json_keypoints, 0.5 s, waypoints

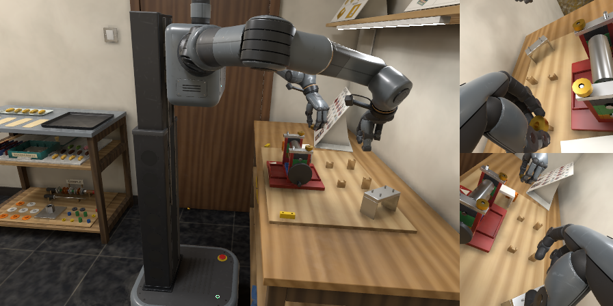R 569 -212 986, 0 1 -100, 25 97 1, 28, tips 18 16 108, 27 77 109, 6 44 75, -13 40 66. L 506 173 937, 1 0 -100, -55 84 -1, 18, tips 17 -28 124, 25 -63 124, 6 -63 124, -14 -42 57. Base. Camera 214 -1068 1283, -4 93 -37, 100 6 4
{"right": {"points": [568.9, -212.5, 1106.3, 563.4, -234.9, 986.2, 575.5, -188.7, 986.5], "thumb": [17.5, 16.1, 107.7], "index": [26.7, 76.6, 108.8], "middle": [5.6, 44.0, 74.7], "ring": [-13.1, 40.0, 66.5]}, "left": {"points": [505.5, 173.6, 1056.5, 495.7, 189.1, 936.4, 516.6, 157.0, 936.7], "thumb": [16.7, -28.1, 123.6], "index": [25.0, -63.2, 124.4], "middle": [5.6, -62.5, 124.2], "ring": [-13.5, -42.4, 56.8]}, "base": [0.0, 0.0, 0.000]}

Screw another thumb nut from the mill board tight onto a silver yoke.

{"right": {"points": [568.9, -212.7, 1106.7, 563.5, -235.0, 986.6, 575.7, -189.0, 986.9], "thumb": [17.4, 16.7, 107.7], "index": [26.4, 76.0, 109.4], "middle": [5.6, 44.0, 74.8], "ring": [-13.1, 40.0, 66.6]}, "left": {"points": [409.0, 122.2, 1105.3, 405.8, 133.2, 985.3, 411.6, 110.4, 985.3], "thumb": [21.4, -59.2, 111.5], "index": [24.0, -47.1, 118.5], "middle": [5.6, -46.9, 116.6], "ring": [-13.4, -42.8, 56.4]}}
